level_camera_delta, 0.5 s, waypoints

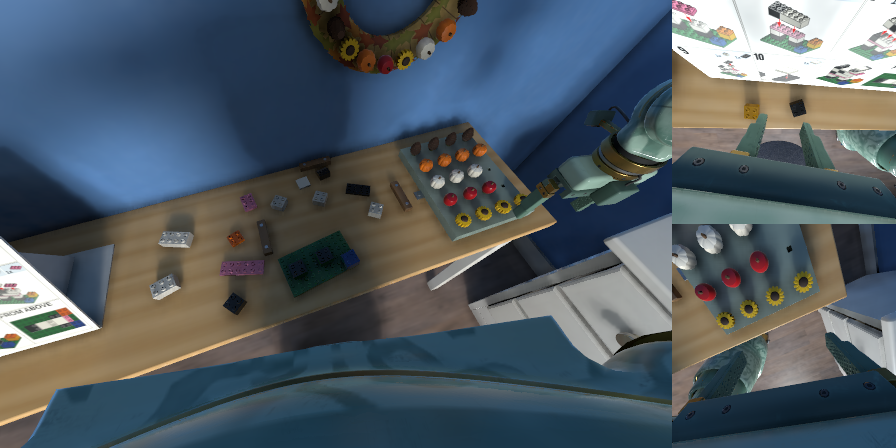R 408 391 245, 0 100 0, 99 0 13, 110. L -711 396 -68, 1 100 2, 99 -1 13, 46. Base. Camera 530, 0 88 47, 100 0 0

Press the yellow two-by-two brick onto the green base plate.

R500500500 L436559457499489502500 B500500500
